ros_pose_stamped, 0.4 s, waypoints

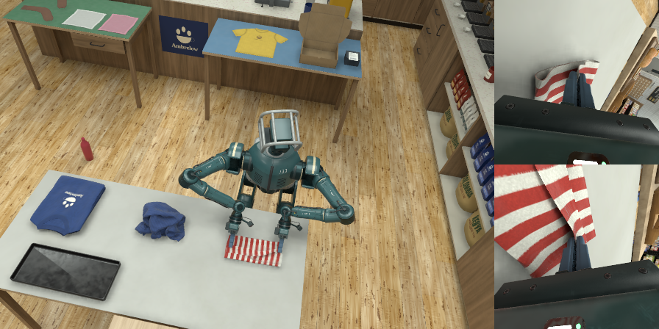R 466 -138 828, 74 0 -67, 67 0 74, 2. L 438 119 828, 75 0 -66, 66 1 75, 3. Base. Camera 1462 -2 2618, -66 -7 -75, -18 98 7
right_pose: {position: {x: 0.4663, y: -0.1383, z: 0.8278}, orientation: {x: 0.647, y: 0.645, z: 0.286, w: 0.288}}
right_gripper: {position: 0.0024}
left_pose: {position: {x: 0.4383, y: 0.1191, z: 0.8282}, orientation: {x: 0.641, y: 0.650, z: 0.288, w: 0.291}}
left_gripper: {position: 0.0025}
base: {forward: 0.0000, left: 0.0000, turn_left: 0.000}

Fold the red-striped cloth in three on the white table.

right_pose: {position: {x: 0.4665, y: -0.1383, z: 0.8281}, orientation: {x: 0.647, y: 0.645, z: 0.287, w: 0.289}}
right_gripper: {position: 0.0000}
left_pose: {position: {x: 0.4349, y: 0.1194, z: 0.8310}, orientation: {x: 0.641, y: 0.650, z: 0.286, w: 0.291}}
left_gripper: {position: 0.0130}
base: {forward: 0.0004, left: 0.0000, turn_left: 0.000}
